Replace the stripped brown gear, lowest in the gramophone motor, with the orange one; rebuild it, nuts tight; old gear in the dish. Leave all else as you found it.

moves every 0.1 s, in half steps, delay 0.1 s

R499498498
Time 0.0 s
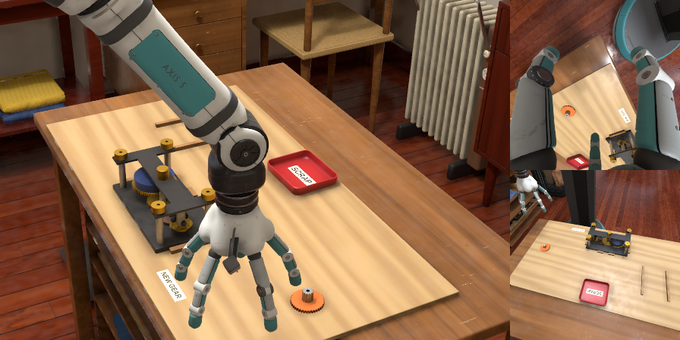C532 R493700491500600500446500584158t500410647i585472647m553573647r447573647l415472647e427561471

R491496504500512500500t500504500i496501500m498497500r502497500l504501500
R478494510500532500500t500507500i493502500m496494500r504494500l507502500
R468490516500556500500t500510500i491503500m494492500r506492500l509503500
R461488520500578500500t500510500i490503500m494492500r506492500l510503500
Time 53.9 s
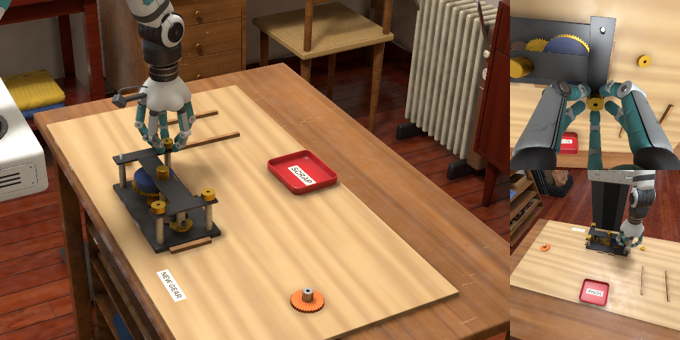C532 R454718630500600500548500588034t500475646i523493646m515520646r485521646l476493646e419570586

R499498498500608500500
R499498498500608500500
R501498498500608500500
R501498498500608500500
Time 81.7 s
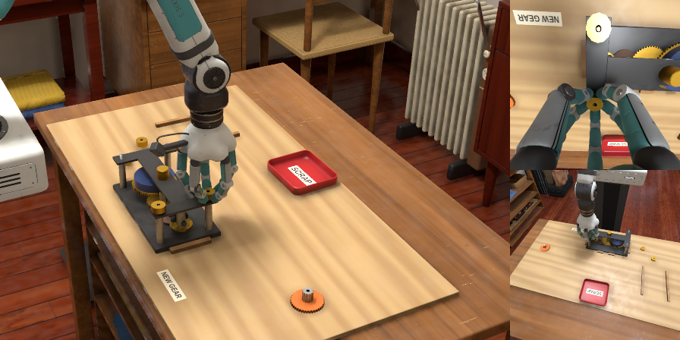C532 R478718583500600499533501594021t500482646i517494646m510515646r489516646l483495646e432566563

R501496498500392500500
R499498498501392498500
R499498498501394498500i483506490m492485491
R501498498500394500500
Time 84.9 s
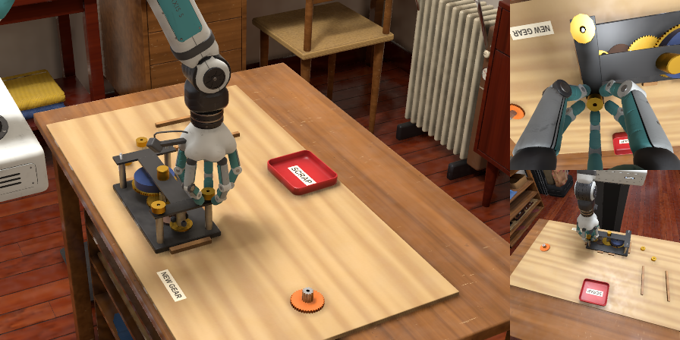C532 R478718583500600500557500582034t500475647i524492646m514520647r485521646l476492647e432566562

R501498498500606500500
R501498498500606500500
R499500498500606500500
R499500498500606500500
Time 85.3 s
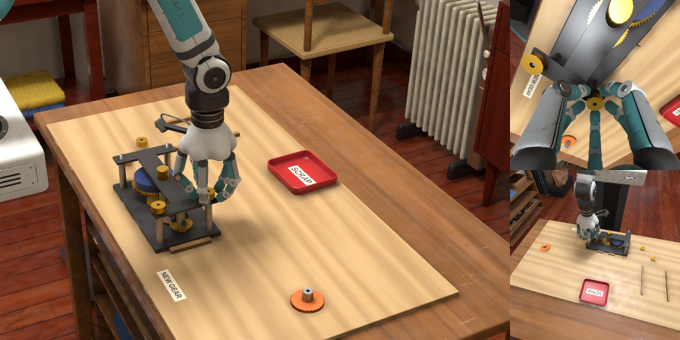C532 R478718583499600500600501507034t500475647i524492646m514520647r485521646l476492647e432566562

R499498498500606500500
R499498498500606500500
R499498498500606500500t500502500i499500501m499498500l502501500
R499498498500606500500t500506500i496501501m497496500r502496501l505502500
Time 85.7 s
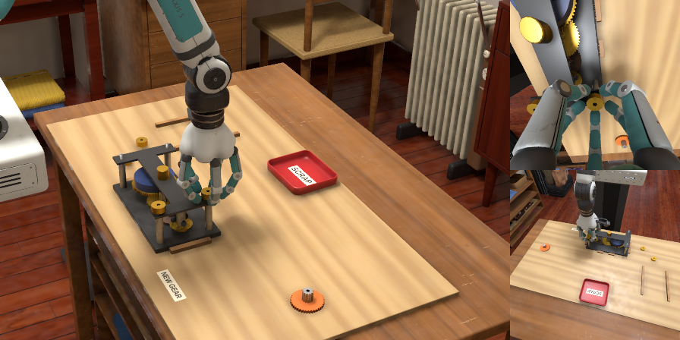C532 R478718583499600500575501434034t500475647i524492646m514520647r485521646l476492647e432566562

R498498499499604498500m497495500r503496500l506502500
R498498499499592498500t500506500i494502500m497495500r503496500l506502500
R501498498500576500500t500501499i494502499m496495499r504495499l506502499
R501498498502546501500i494502499m499499499l506502499
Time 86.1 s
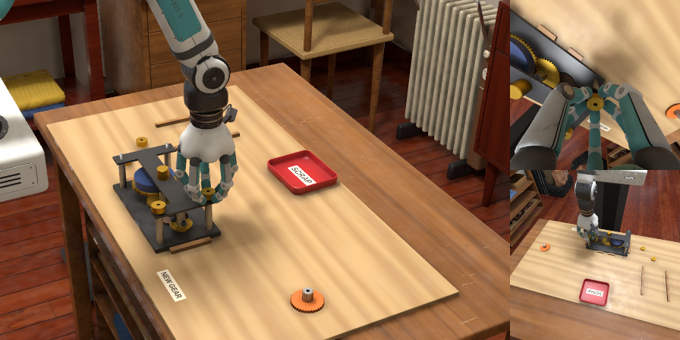C532 R478718583500600500518500402026t500479647i521493647m512517647r487518647l481494647e432566562

R499500498500514500500t500502499i498502499m498498499r500499500l503500499
R499500498500478500500t500507498i492504496m494493496r504494497l509502496
R499500498500448500500t500511495i485506491m490488492r508489492l515504491
R499500498500422500500t500514493i480507488m487483488r512485489l520507488
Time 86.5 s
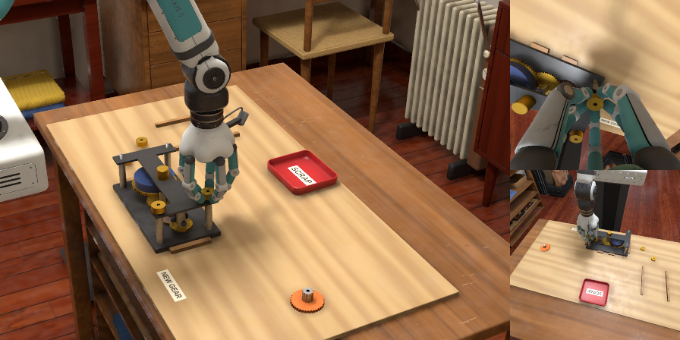C532 R478718583500600500497500400023t500481647i519494648m512515647r488516647l482495648e432566562

R499498498500404500500l520507488
R499498498500398500500i482506489m489483489
R499498498500396500500l519506488
R499498498502394501500
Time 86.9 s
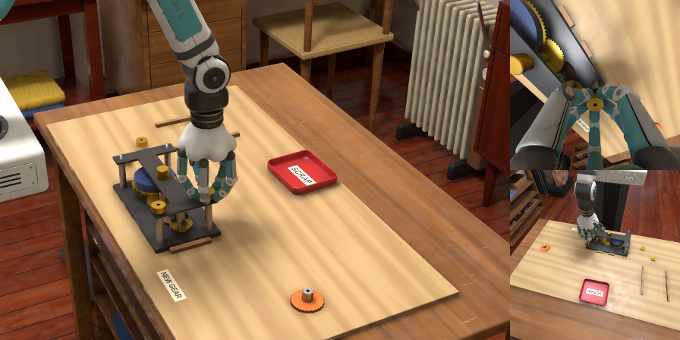C532 R478718583500600500559500419020t500483646i517494647m511515647r488515646l483495647e432566563

R501498498502394501500
R501498498500394500500
R501498498500394500500
R501498498500394500500
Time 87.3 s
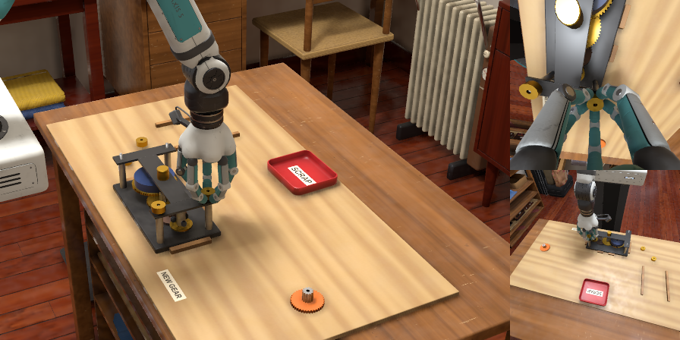C532 R478718583500600500599500484020t500483646i517493647m511514647r489515646l483496647e432566562

R501498498500394500500
R499498498500394500500r512487490l518506489
R499498498500394500500
R499498498500394500500
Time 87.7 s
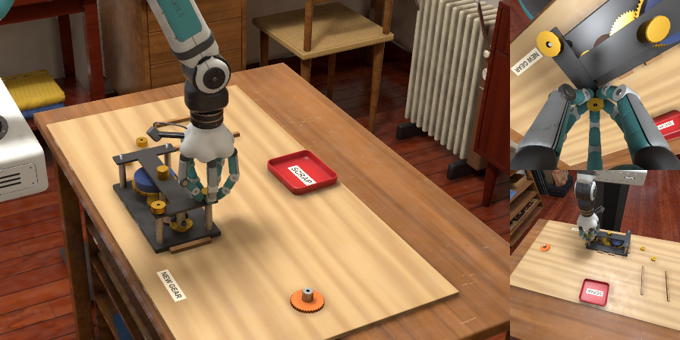C532 R478718583500600500586500551020t500483646i517493647m511514647r489515646l483496647e432566562

R499498498500394500500
R498498499500394500500
R498498499500394500500
R499498498500394500500
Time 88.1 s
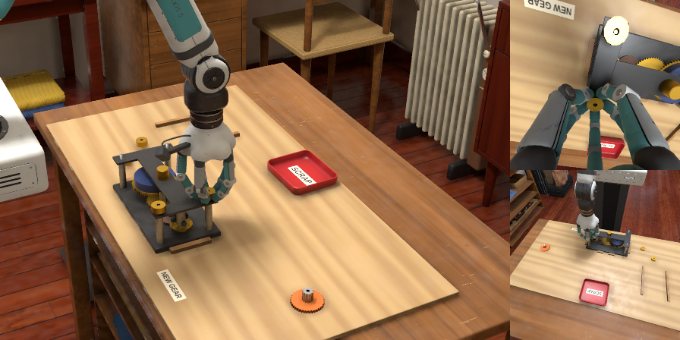C532 R478718583500600500515500599020t500483646i517493647m511514647r489515646l483496647e432566562

R499498498500394500500
R498498499500394500500
R499498498500394500500
R499498498500394500500t500513493i483507490m488483488r513487490
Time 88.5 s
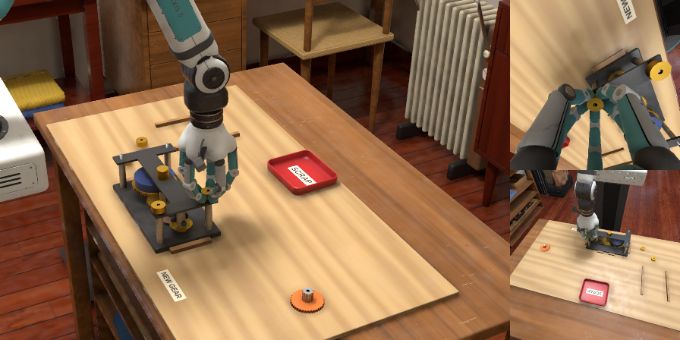C532 R478718583500600500449501586020t500483646i517493647m511514647r489515646l483496647e432566562

R499498498500394500500
R499498498500394500500t500512493i485507491m489485489r512489491l517505490
R499498498500406500500t500505497i493503496m495493496r505495496l508502496
R499498498500422500500t500499500i500499500m500500501r499500500l500500501
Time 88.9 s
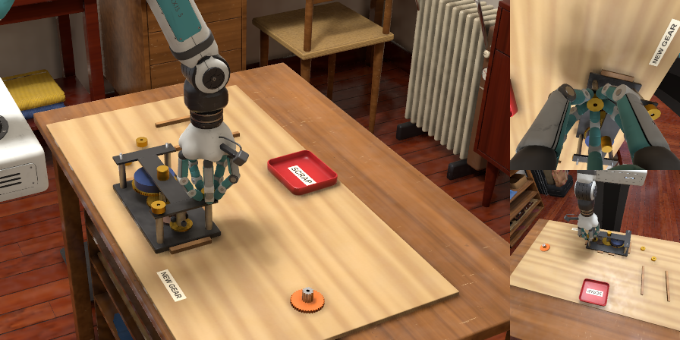C532 R478718583501600500401501515020t500483646i517493647m511514647r489515646l483496647e432566562

R499498498500450500500m501500500l499500500
Ri501500500m501500500r500501500
Rt500499500m501500499l500500499
Ri502500499m501501499r500502499l499500499
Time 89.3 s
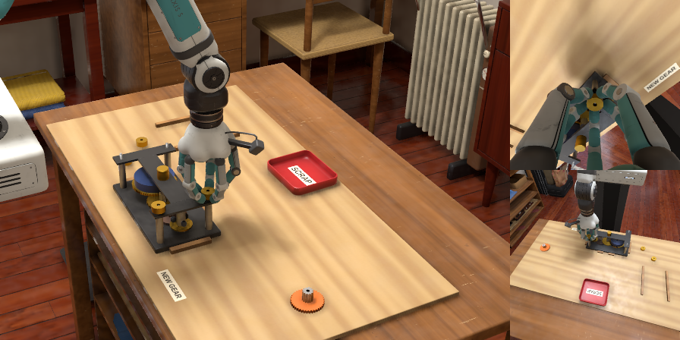C532 R478717583500600500403500476024t500481647i518492647m512516648r487516647l481495648e432566562

Rt500494499i506498499m504505499r498505499l494498499
Rt500494500i505499500m503505500r497506500l493497499
R499498498t500496500m502504500r498504501l496498500
Rm500501500r499500501
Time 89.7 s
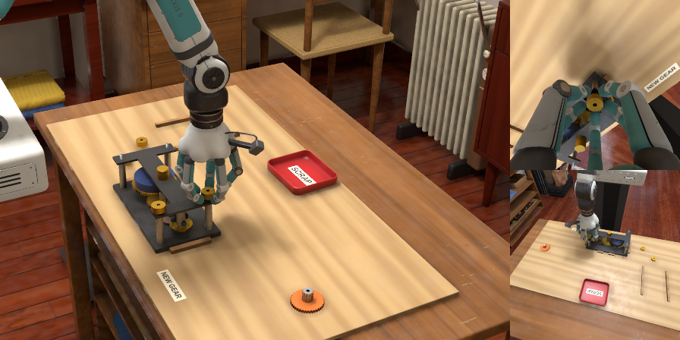C532 R478718583500600500403500477034t500475646i523492646m515520647r485521646l476493646e432566562

R499498498500514500500
R499498498500542500500l501500500
R498498499500570500500
R498498499500592500500
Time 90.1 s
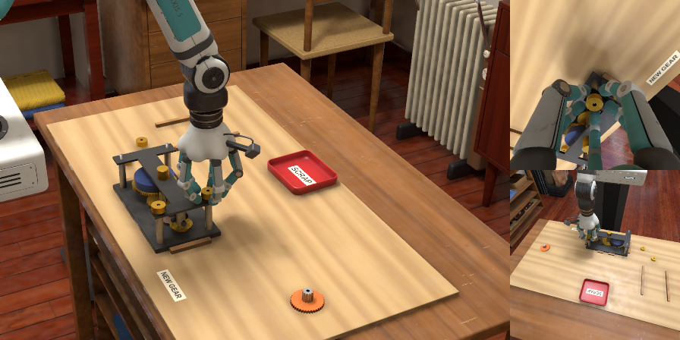C532 R478717583500600500400500497035t500475646i524492647m515520647r485520647l476493647e432566562

R501498498500602500500
R501498498500606500500
R499500498500606500500
R499500498501606498500
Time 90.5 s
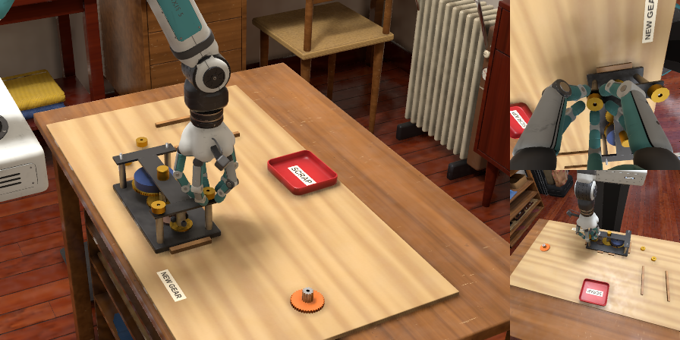C532 R478717583500600500425500567034t500475647i524492647m515520647r485520647l476493647e432566562

R499498498501606498500
R499498498500606500500
R499498498500606500500
R501498498500606500500
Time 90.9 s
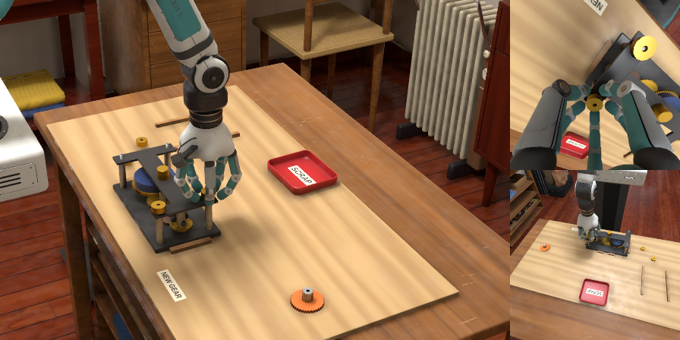C532 R478717583500600500485501599034t500475647i524492647m515520647r485520647l476493647e432566562

R499498498500606500500
R499498498500606500500
R499498498500606500500
R501498498500606500500
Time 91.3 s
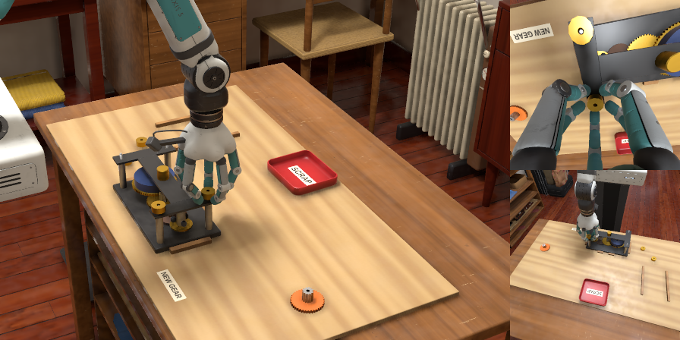C532 R478717583500600499567501574034t500475647i524492647m515520647r485520647l476493647e432566562

R501500498501606498500
R498500499501606498500
R496498499500606500500
R499498498502606501500
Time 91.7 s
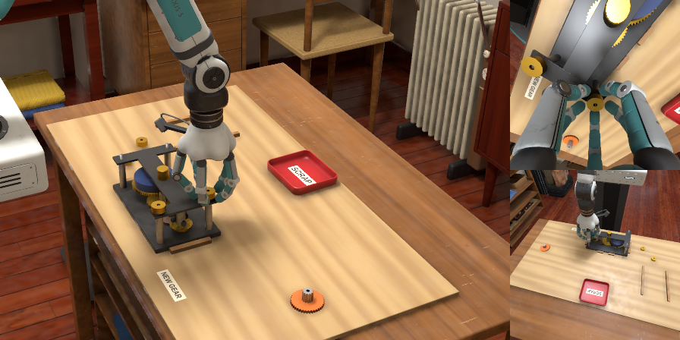C532 R478718583500600499600500504034t500475647i524492647m515520647r485520647l476493647e432566563

R501498498500606500500
R499498498500606500500i499501500r501499500l501500500
R499498498500606500500t500504500i496502500m497497500r503497500l504501500
R499498498500606500500t500505500i495502500m497496500r504496500l505501500
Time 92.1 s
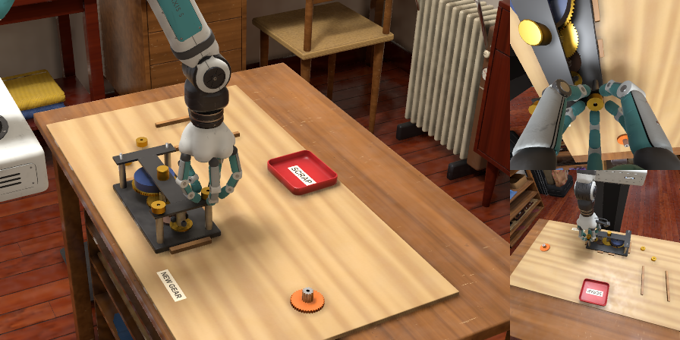C532 R478717583499600500573500432034t500475646i523492647m515520647r485520647l477493647e432566562

R501498498501598498500t500505500i495502500m497496500r504496500l505501500
R499500498501584498500t500505500i494502500m497496500r503495500l505502500
R499500498500558500500t500501500i494502500m497496500r503495500l505502500
Rt500499500i499501499m497495500r500499499l505502500
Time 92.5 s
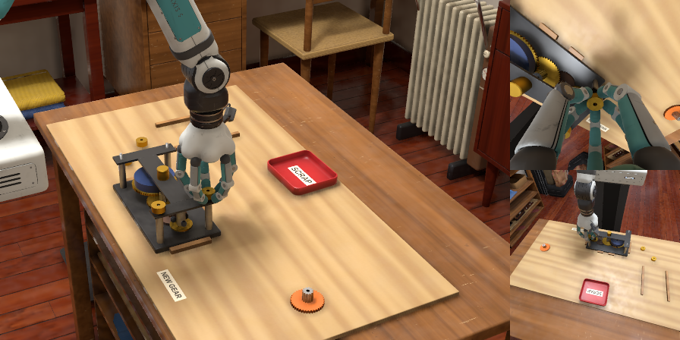C532 R478717583500600500521500402024t500480647i519493648m512516647r489516647l481494647e432566562

R499498498500488500500t500506497i491504495m495494496r505493495l508502496
R499500498500454500500t500515492i479508486m488484487r512483487l519506487
R498500499500428500500t500522487i469511478m482476478r519475479l529509478
R499498498500408500500t500517491i474509483m486480484r516480485l523508484
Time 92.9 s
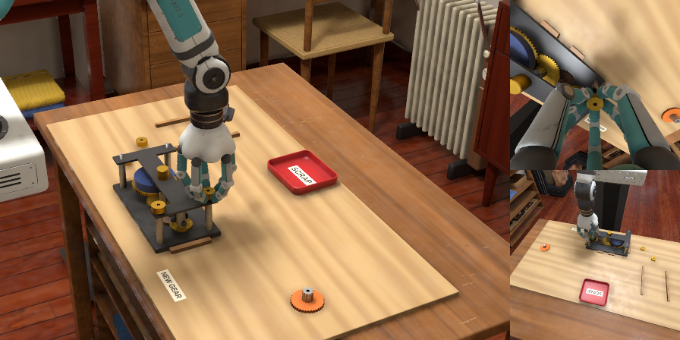C532 R478718583500600500524500403021t500481646i518493647m510515647r489514646l483494647e432566562

R499496498500398500500t500517490i474509482m486478483r517479483l524508483
R499496498500394500500t500519489i471510480m484476481r519478481l527508481
R499496498502394501500t500521487i469511477m482474478r520475478l530509478
R499496498502394501500i469512477
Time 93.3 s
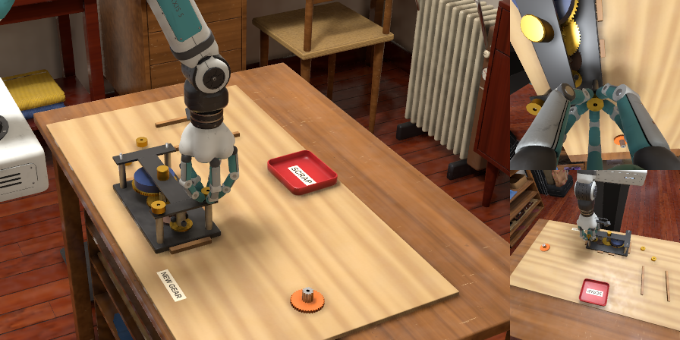C532 R478718583500600500588500452019t500482646i517493647m510514646r489514646l484496646e432566562

R499496498500394500500
R499496498500394500500r520476478
R498496499500394500500
R499496498500394500500
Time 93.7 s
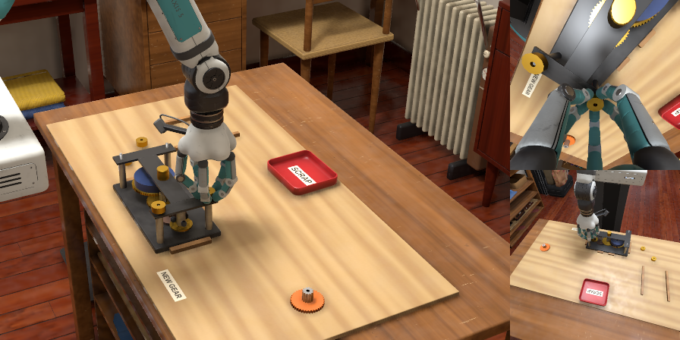C532 R478718583500600500596500528019t500483646i517493647m510515646r489514646l484496646e432566562

R499496498500394500500
R499496498500394500500
R499496498500394500500m483474478r521476477l529508478
R499496498500394500500
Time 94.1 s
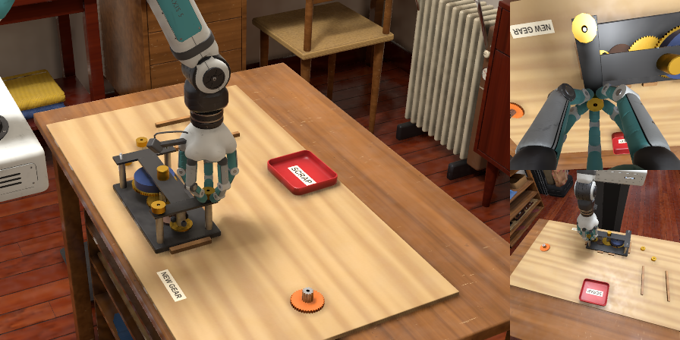C532 R478718583500600500548500588019t500483646i517493647m510515646r489514646l484496646e432566562

R497498497500394500500
R497498497500394500500
R497496497500394500500
R497496497500394500500
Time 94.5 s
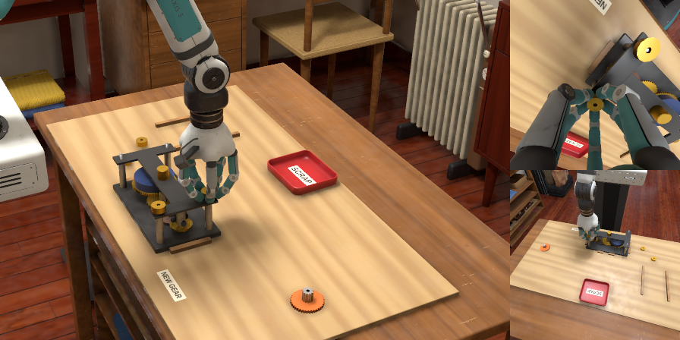C532 R478718583500600500471500596019t500483646i517493647m510514646r489514646l484496646e432566562

R499498498500394500500
R499498498500394500500
R499498498500396500500t500521486i470513477r522476477l529508479
R499496498500396500500
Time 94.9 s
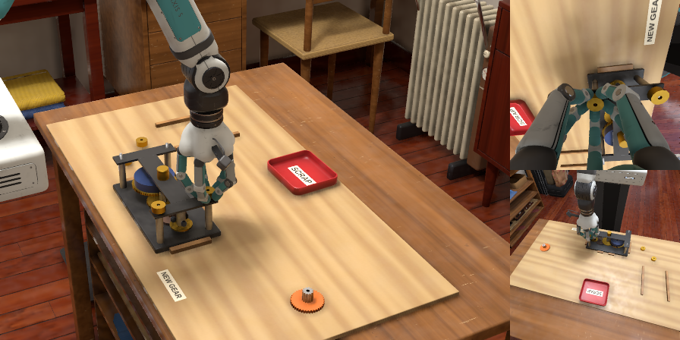C532 R478717583500600500412500547019t500483646i517493647m510514646r490514646l484496646e432566562

R499496498500402500500
R499496498500416500500
R499496498500442500500
R499496498500472500500t500521487i470514477m482475478l529507480
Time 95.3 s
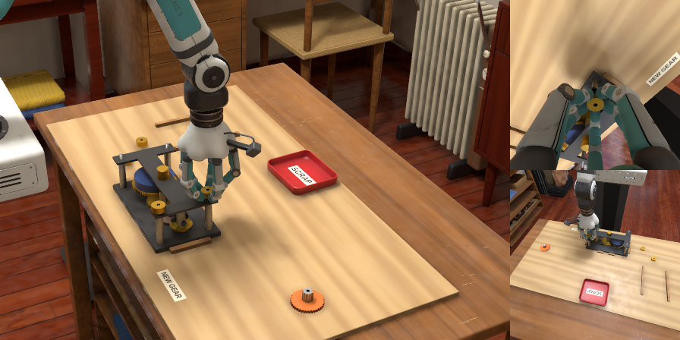C532 R478717583500600500402500483019t500483645i517493647m511514646r490514646l484496646e432566562

Rt500519488i473514479m483478481r519478480l526506482
Rt500515492i478513485m486482486r516483486l520504488
Rt500516491i477513483m485480484r518481484l522504486
R499492498t500519488i472514479m483476480r520478479l526506482
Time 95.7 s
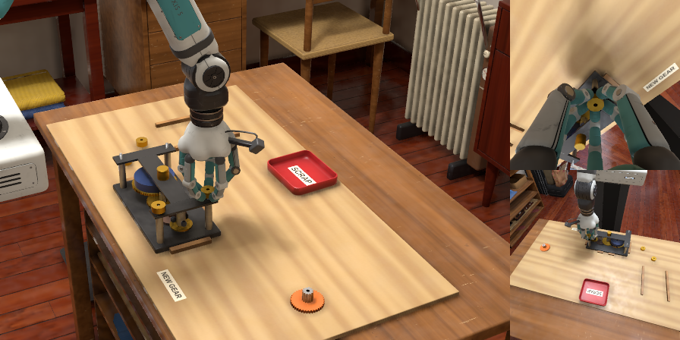C532 R478717583500600500403500476020t500483646i517494647m510515646r490514646l484496646e431566562

R499480498t500515492i478512485m487481486r517482485l520504488
R501470498500512500500
R505466497500532500500
R517472499500558500500
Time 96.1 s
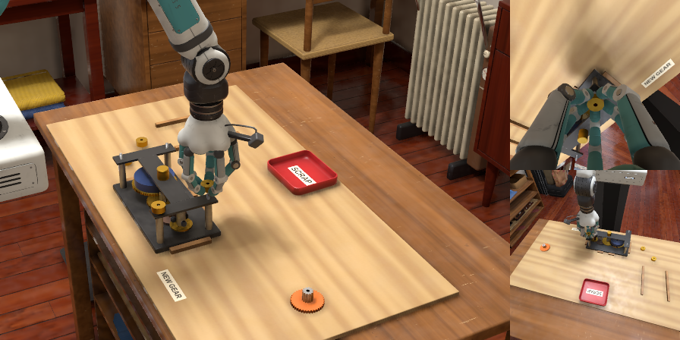C532 R478713583500600500402500482020t500483646i517494647m511515646r490514646l484496646e429564561

R535486502500584500500t500516490i476513483m485480484r518481483l522505486
R546502505500600500500t500518489i473514481m484477482r520479481l524506484
R549512504500606500500t500520487i471514477m482475479r521477478l527507481
R549516504501608498500t500521486i469515476m481474477r522476476l528507480
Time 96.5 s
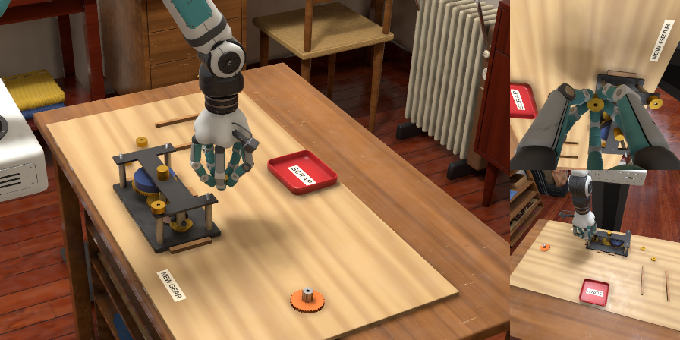C532 R484710584500600500406500535020t500483646i517494647m511515646r490514646l484496646e430565561

R547518503501610498500
R545522503500610500500r522476477
R543524504500608500500
R543528504501608498500m482474478
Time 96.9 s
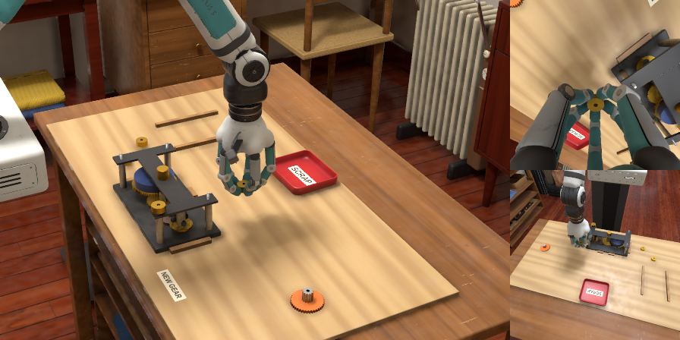C532 R495715585500600500461500592019t500483645i517494647m510515646r490514646l484496646e438571562

R539530503501608498500
R537534502500608500500
R535536502500610500500
R529540502500606500500
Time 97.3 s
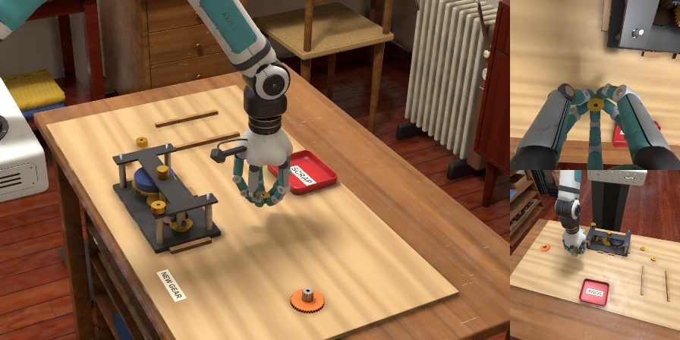C532 R505723586500600500549501587019t500483645i517494647m511515646r490514646l484496646e445578564

R523544500501600498500
R516546501501578498500
R508544500501548498500t500520487l527506481
R502536499500522500500
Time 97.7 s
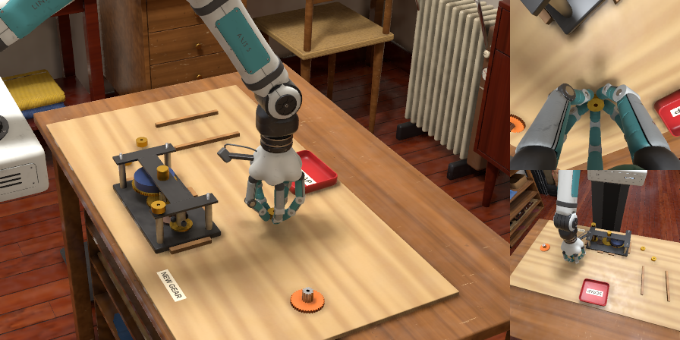C532 R509732586500600500590500544019t500483645i517494647m511515646r490514646l484496646e452587566

R501524498500508500500t500518489i472515479m483477481r521478480l524505485
R499512498t500509495i485508491m491487492r512488491l513503493
Rt500501500i499500500m500499500r500499500l501500500
Rt500499500i501500500m501500500r500500499l499500500
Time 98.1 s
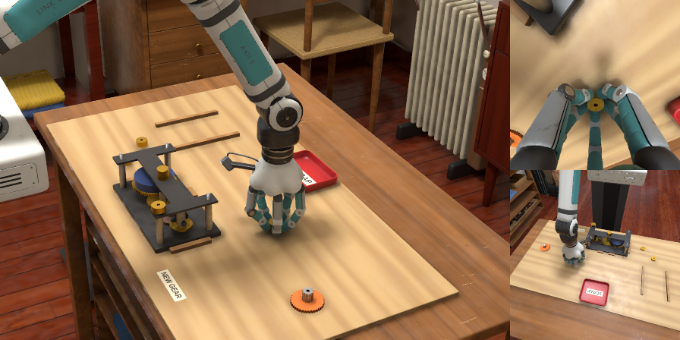C532 R510738586500600499594501534020t500483645i518494647m511515647r490515647l483496646e455592566

R498498499r500500499
Rt500500499i500500499m500500499r500500499l500500499
Rt500499499i500500499m500500499l500500499
Rt500495499i504499499m502504499r498504499l496498499
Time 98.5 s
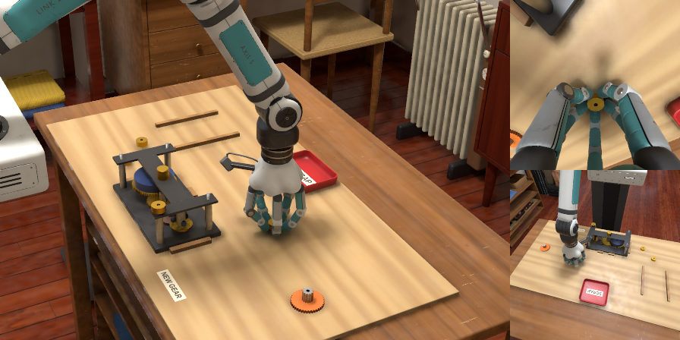C532 R510738587500600499594500534024t500481646i520493647m512517647r488516647l482496646e455592567

Rt500490500i509498499m505507499r495507500l491496500
Rr495507500
Rt500496501i505499500m503504500r497504501l494497501
Rm501501501
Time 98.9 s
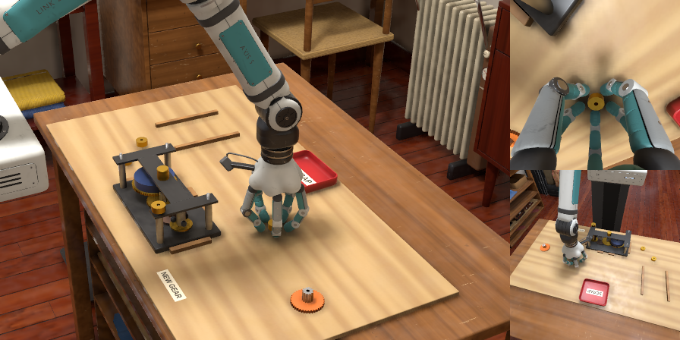C532 R510738587500600499594500534040t500472646i527491646m516523646r484522646l474493646e455592567

Ri499500500l500499500
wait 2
R499484498500518500500
R499466498500540500500m499499500r500499500
R497448497500566500500t500502499i497501499m497496498r502496498l503501499
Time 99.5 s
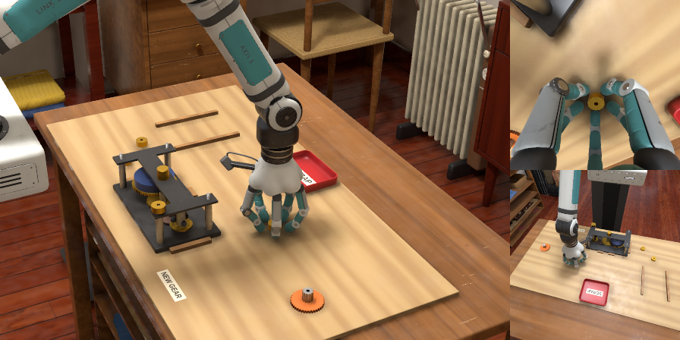C532 R510737586500600499595500530040t500472646i527491646m517523647r484523647l473491646e454591566

R492438498500586500500t500506497i491503496m493491495r506491495l510503496
R477430493500598500500t500499500i500501500m499499499r501499499l501500500
R458430488500602500500t500503499i495502498m497495498r504495498l505502498
R440438483500602500500t500507498i491503496m495492496r506492496l509503496
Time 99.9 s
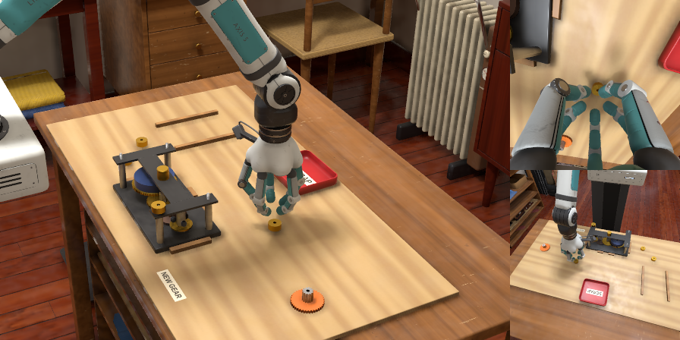C532 R507725586500600500596500471029t500476644i522493644m512517644r487517644l479493644e448582564

R429448480500602500500t500510496i487504494m492489494r508489494l513504493
R422460475500602500500t500496502i506498503m505506503r495506503l494498503
R418470474500602500500
R415476476500602500500
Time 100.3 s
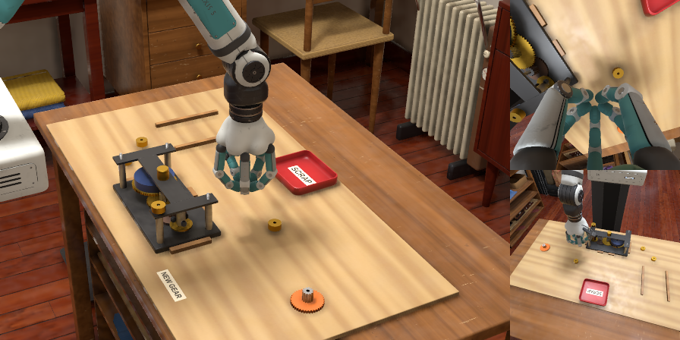C532 R493713582500600500550500413015t500481643i514495641m508511641r492511641l486495641e436569560

R413482475499602502500
R412488475499602502500m501502501r499502501
R412492475500600500500
R413496475500598500500l499500500
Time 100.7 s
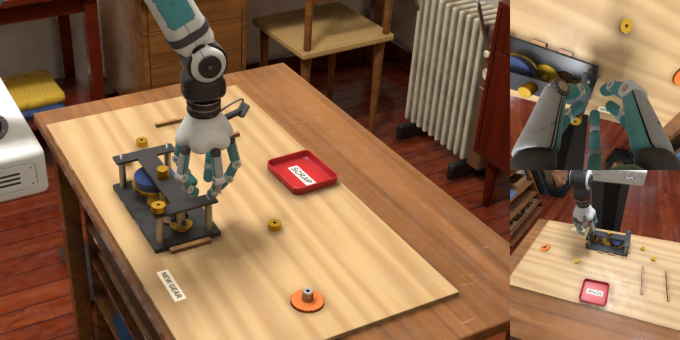C532 R477710577500600500486500401037t500473646i525492646m516521646r484521646l475492647e425560557

R419500477500592500500
R437504480500570500500
R458506486499544502500
R481504493499520502500
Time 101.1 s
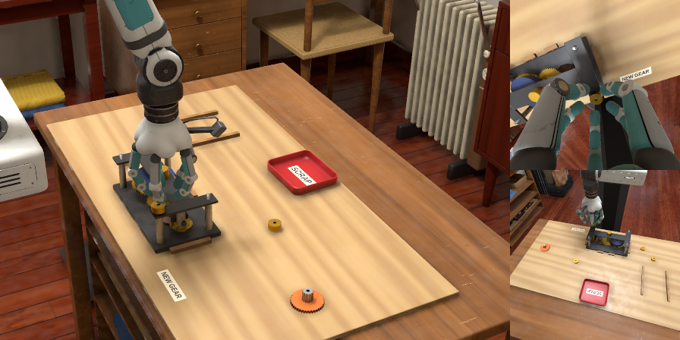C532 R458710572501600500423501437038t500473646i525492646m516522647r484522647l474492647e416556554

hold
hold
R498508499
R498518499
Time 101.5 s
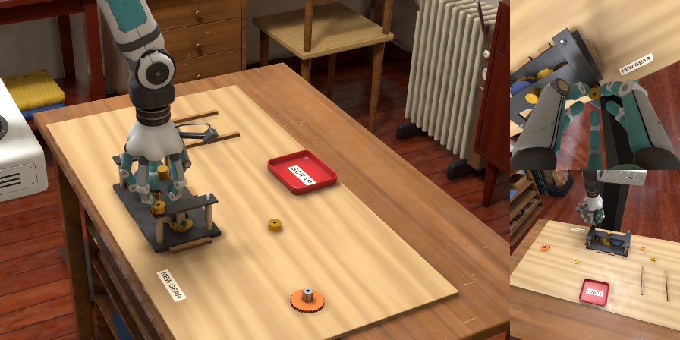C532 R456710572500600500417500444038t500473646i525492646m516522647r484522647l474492647e416555554

R501526498
R501530498
R499524498
R499514498
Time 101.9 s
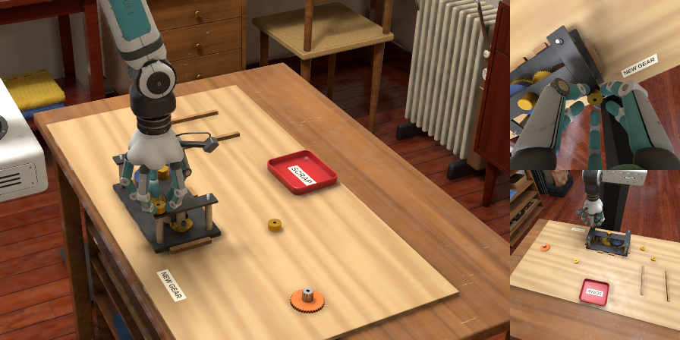C532 R455716572500600500417500444038t500473646i525492646m516522647r484522647l474492647e421558557

hold
hold
Rt500501500i499500500m499499500r501499500l502500500
Rt500504500i496501500m497496500r503496500l505501500
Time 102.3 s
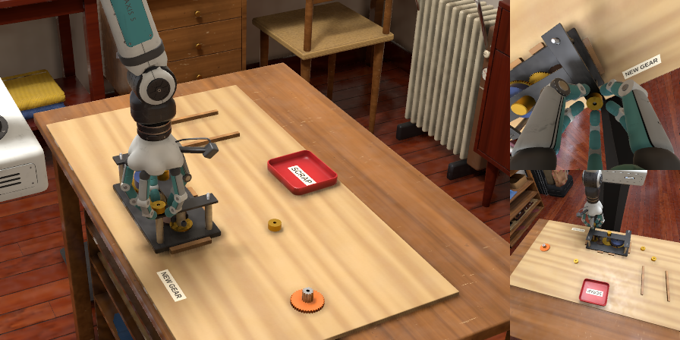C532 R455718572500600500417500444038t500473646i525492646m516522647r484522647l474492647e423559558

hold
R501500498t500504500i496501500m497496500r503496500l505502500
Rt500504500i495502500m497496500r503496500l505502500
Rt500504500m497496500r503496500l505502500
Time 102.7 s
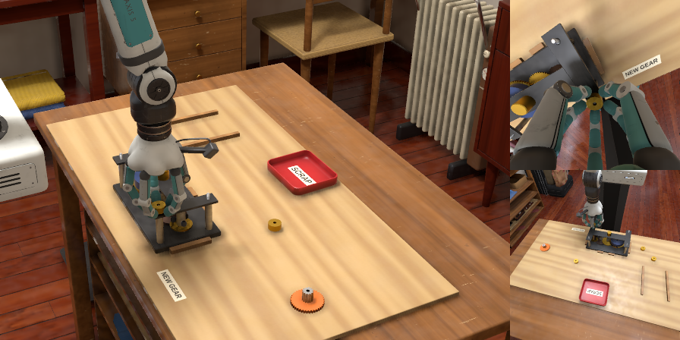C532 R455718572500600500417500444030t500477646i522493646m513518647r487518647l479493647e423560558

Rt500504500i495502500m497496500r503496500l505502500
Rt500504500i495502500m499499499r500499499l501500499
Rt500499500i495501500r500500499l500500499
Rt500504498i495501497m495494496r504494496l508503496
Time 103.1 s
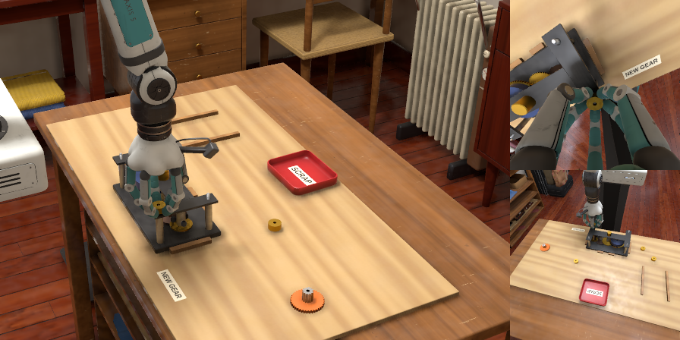C532 R456718572500600500417500444024t500480647i518494647m512516648r488516648l481494648e423560558

Rt500509495i488504492m491487492r510487492l516505492
Rt500511494i486505491m489485491r511485491l518506491
R498498499
Rm490487492r509487492
hold
Rl515507491
hold
R499498498502496501500
